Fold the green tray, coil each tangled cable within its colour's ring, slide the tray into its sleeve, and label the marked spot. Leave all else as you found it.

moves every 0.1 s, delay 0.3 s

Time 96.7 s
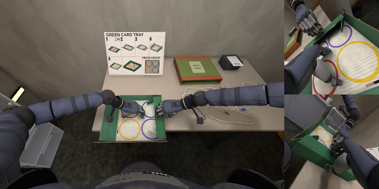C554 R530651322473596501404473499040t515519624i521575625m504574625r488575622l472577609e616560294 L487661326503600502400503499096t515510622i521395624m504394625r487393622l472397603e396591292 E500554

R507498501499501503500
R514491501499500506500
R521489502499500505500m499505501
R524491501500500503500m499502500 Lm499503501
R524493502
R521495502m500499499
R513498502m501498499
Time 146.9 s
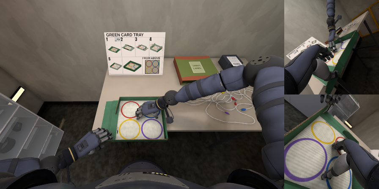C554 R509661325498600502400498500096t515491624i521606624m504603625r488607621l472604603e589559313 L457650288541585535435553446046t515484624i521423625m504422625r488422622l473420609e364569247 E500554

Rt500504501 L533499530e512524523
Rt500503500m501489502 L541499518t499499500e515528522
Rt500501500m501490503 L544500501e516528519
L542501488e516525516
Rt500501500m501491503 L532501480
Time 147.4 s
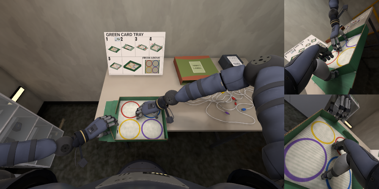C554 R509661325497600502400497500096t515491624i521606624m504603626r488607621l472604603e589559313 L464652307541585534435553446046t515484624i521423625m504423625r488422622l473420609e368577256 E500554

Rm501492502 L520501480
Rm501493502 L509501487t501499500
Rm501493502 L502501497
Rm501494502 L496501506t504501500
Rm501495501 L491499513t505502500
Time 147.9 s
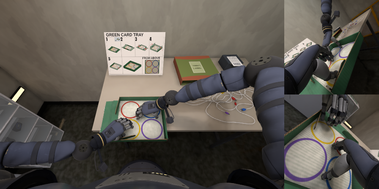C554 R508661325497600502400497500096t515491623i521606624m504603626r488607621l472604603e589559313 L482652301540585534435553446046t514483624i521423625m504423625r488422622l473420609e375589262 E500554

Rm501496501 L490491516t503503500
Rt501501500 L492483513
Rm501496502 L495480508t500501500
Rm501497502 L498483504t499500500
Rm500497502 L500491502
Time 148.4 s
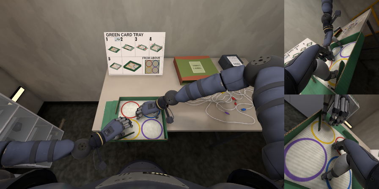C554 R509661325497600502400497500096t515491623i521606624m504603625r488607621l472604603e589559313 L480650304540585534435553446045t516483624i521423625m504423625r488422622l473420609e374586262 E500554

Rm500498502 L500497501
L500500501
Rm500499502
hold
hold
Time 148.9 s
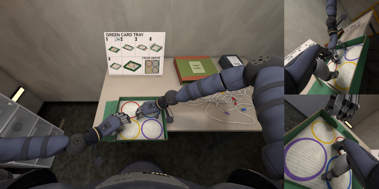C554 R509661325498600502400498500096t515491623i521606624m504604625r488607621l472604603e589559313 L478643305540585534435553446046t515484624i521423625m504423625r488422622l473420609e371582262 E500554

Rm501500501 L500501502
Rt502500500 L500502503
Rm501501501
hold
hold
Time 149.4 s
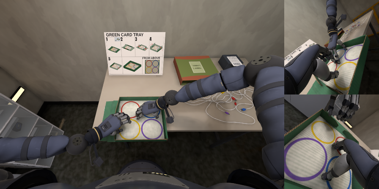C554 R509661325498600502400498500096t515492623i521606624m504604625r488607621l472604603e589559313 L479643305540585534435553446046t515484624i521423625m504423625r488422622l473420609e371582262 E500554

Rm500501502
Rt502500501m500502502
hold
Rt502500500
Rm500503501
L496498499500504499500
L490495496500510499500
Rm500503500 L486494494500513499500
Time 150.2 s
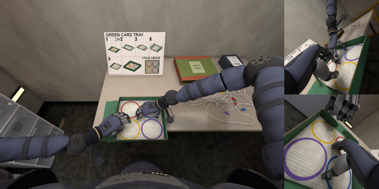C554 R509661325498600502400498500096t516492623i521606624m504605626r488607621l472604603e589559313 L479644306540585534435553446046t515484624i521423625m504423625r488422622l473420609e372582263 E500554

Rm500504500 L485495494500513499500
L487497495500510500500e494487492
L489499497500508500500e495485501
L491498499500507500500
Rm500504501 L491499497499507500500
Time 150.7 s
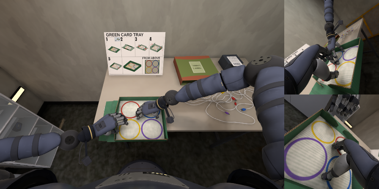C554 R509661325498600502400498500096t515492623i521606624m504605625r488607621l472604603e589559313 L474641303547584528428555458046t515484624i521423625m504423625r488422622l473420609e368577256 E500554

Rm500504501 L491498497500507499500
L491498497500507499500
Rm500505501 L490498497499507500500
L490498497499507500500e499488503
L487499497500507499500e498490498
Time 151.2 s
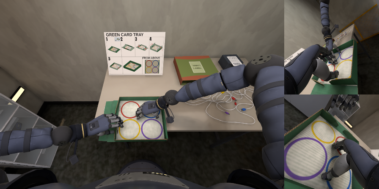C554 R509661325498600502400498500096t516492623i521606624m504606625r488607621l472604603e589558313 L468640300550584521422555469046t515484624i521423625m504423625r488422622l473420609e365566260 E500554

L472504497500505499500e495489487
Rm500505500 L456509497500504498500e493489478
L448514496500502498500
Rt502500500m499506500 L451519497500501497500
L466528499501500494500
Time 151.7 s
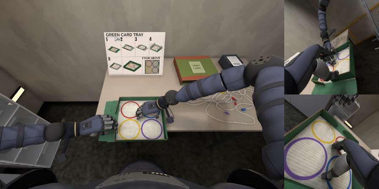C554 R509661325498600502400498500096t516493623i521606624m504606626r488607621l472604603e589559313 L458640298553583516420555478046t515484624i521423625m504423625r488422622l473420609e363560255 E500554

L481536501502500492500
Rm500506500 L492541501502500491500
Rt503500501 L498539501502500491500
L508529501502500494500
L517516501501500497500
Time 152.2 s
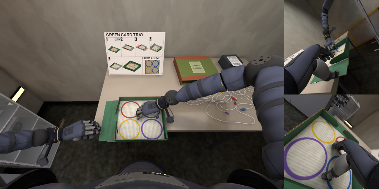C554 R509661325498600502400498500096t515493623i521606624m504606625r488607621l472604603e589559313 L440651296561578517425563480046t515484624i521423625m504423625r488422622l473420609e364563256 E500554

Rt503499500 L518501502
L513488503500500501500
Rm499507499 L509480505500500503500e493483496
L507476507499500504500e492479495
L509475510498500506500
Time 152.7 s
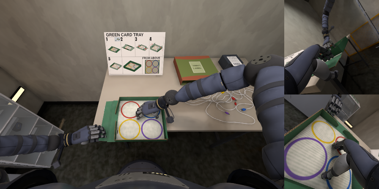C554 R509661325498600502400498500096t516493624i521606624m504606625r488607621l472604603e589558313 L446662296568571518431570482046t515484624i521423625m504423625r488422622l473420609e369575264 E500554

L513475513497500509500t499497500
Rt502500500m500505501 L518475518497500511500
L522476522496500512500t499495500
L524480524497500511500t499493500
L525484525497500510500t498492500
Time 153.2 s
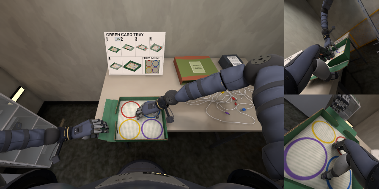C554 R509661325499600501400499500096t516492623i521606624m504607624r488607621l472604603e589558313 L451650301559579516423561480050t516488624i521423625m504423625r488422622l473420609e366564261 E500554

L526488524497500508500t498491500
L527491523498500506500
Rt501500500m500504501 L525495520499500505500t499492499
L522497516499500503500
L513499509t500494499
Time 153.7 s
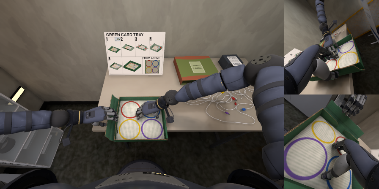C554 R509661325498600502400498500096t516492623i521606624m504607625r488607621l472604603e589558313 L463641312543589512414545477047t515485625i521423625m504423625r488422622l473420609e370559274 E500554

L503501504500500501500
L490502503
L479503505500500501500
L470504506499500501500t500497500
Rm500503500 L467503506499500501500t500499500
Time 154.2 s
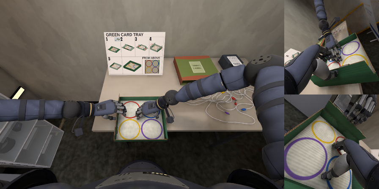C554 R509661325498600502400498500096t516492623i521606624m504607625r488607621l472604603e589558313 L470640317539592511412540476044t514482624i521423625m504423625r488422622l473420609e373558280 E500554

L470503505499500501500
L477503504499500502500t501501500e495496490
Rt501500500 L487502503
L496502502t500503500
Lt500503500
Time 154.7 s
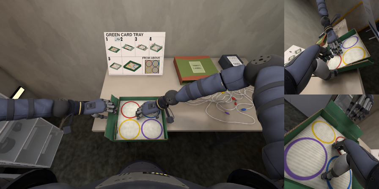C554 R509661325498600501400498500096t516492623i521606624m504607625r488607621l472604603e589558313 L455641319537592510411538476042t515480624i521423625m504423625r488422622l473420609e369553274 E500554

hold
hold
Rm500502501
hold
hold
hold
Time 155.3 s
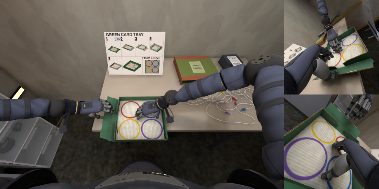C554 R509661325498600501400498500096t516491623i521606624m504607625r488607621l472604603e589558313 L453641319536593510410537476045t515483624i521423625m504423625r488422622l473420609e369553274 E500554

Rm501502501
hold
Rm501501501
hold
hold
hold
hold
Rm500501502
hold
hold
hold
Rm500501501
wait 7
Rm500501500
hold
hold
Rm500500501 L487503503500505500500t500498500i500502500m500503500r500503500l500503500e499499498
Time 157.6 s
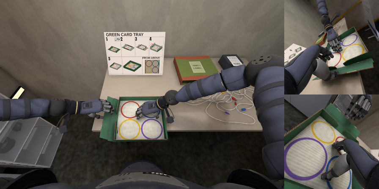C554 R509661325498600502400498500096t516491623i521606624m504607626r488607621l472604603e589558313 L453641319536593510410537476045t515483624i521423625m504423625r488422622l473420609e369553274 E500554

L474506504500510501500t501489499i500505500m500502500e499502497
L463510505500515502500t500498500i500502500m500502500e499504497
L460515505499517502500t501488498i500506499m500503499e501512500
Rm501500502 L473525505499513502500t499504500i500499500m500501500e505518507
L492532503499507502500e509520514
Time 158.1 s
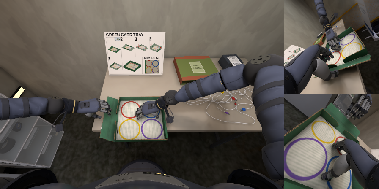C554 R509661325498600501400498500096t516491623i521606624m504607625r488607621l472604603e588558313 L446642320536593507408537485037t516478624i521426625m504425625r488424622l473422609e369554273 E500554

Rt501501500 L510518502500503501500t499507501m500499501e508509514
L519497502
L525488501m499493502
L527488501m499492502
L527492501i500498500m499491502r500499500e502500504
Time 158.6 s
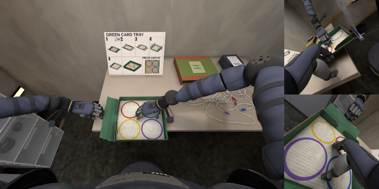C554 R509661325498600502400498500096t516491623i521606624m504606625r488607621l472604603e590559313 L439652321535594501406535500036t515481624i521427625m504431623r488426622l473423609e372560277 E500554

L526495502m500491502
L526498502m500494502
L526499502
L523503501m500499501
L521506501
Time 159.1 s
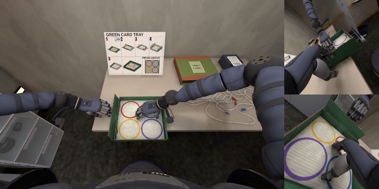C554 R509661325498600502400498500096t516491623i521606624m504607625r488607621l472604603e589558313 L451645321535594501406535500042t515481624i521425625m504423625r488425622l473423609e373559280 E500554

L518510501499500503500m500498501
L516513501499500506500
L514516501500500511500i500499501
L511517501500500514500
L505511501500500511500i500498501
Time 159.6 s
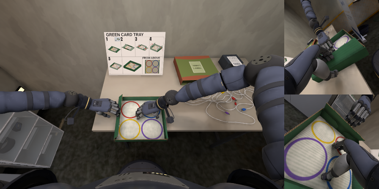C554 R509661325498600502400498500096t516491623i521606624m504607625r488607621l472604603e589559313 L461647321533594500406533500040t515481624i521426625m504426625r488425622l473423609e377560285 E500554

L501506501i500499500
Lm499494502
hold
Rm500499501
Lm500496501
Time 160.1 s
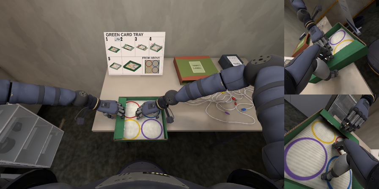C554 R509661325498600502400498500096t516491623i521606624m504607625r488607621l472604603e589558313 L465652321518598501402518500041t515481624i521425626m504426625r488425622l473423609e383555295 E500554

hold
Rm501499502 Lm500497501
Lm500498501
hold
Lm500499501
hold
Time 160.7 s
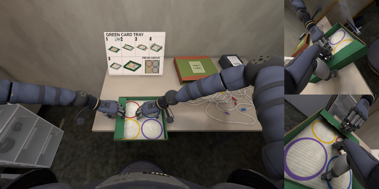C554 R509661325498600502400498500096t516491623i521606624m504607625r488607621l472604603e589558313 L465652321518598501402518500042t515481624i521425625m504423626r488425622l473423609e384555295 E500554

Lm500499501
hold
Lm500500501
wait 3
Lm501500500
hold
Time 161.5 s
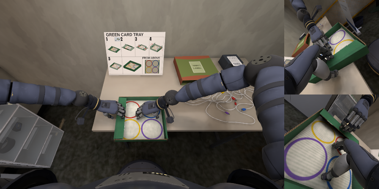C554 R509661325498600502400498500096t516491623i521606624m504607625r488607621l472604603e589558313 L465652321518598501402518500042t515481624i521425625m504424626r488425622l473423609e383555295 E500554

Lm500501500
Lm500501500
hold
hold
Rm500498501 Lm500502500
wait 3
Lm500502501
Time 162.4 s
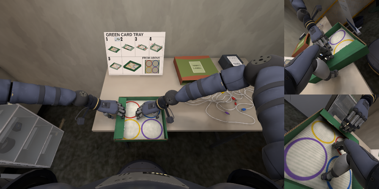C554 R509661325498600502400498500096t516491623i521606624m504607625r488607621l472604603e589558313 L465652321518598501402518500042t515481624i521425625m504424625r488425622l473423609e384555295 E500554

hold
Lm500503501
hold
L500504501499500503500
Rm501498502 L502506501499500508500m500502499
L504507501499500511500
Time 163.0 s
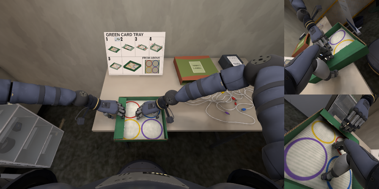C554 R509661325498600502400498500096t516491623i521606624m504607625r488607621l472604603e589558313 L465652321518598501402518500041t515481624i521425625m504425626r488425622l473423609e384555295 E500554

L504507501499500512500
L502506501500500510500
L500505501500500506500m501497502
Lm500495503
Lm500494503
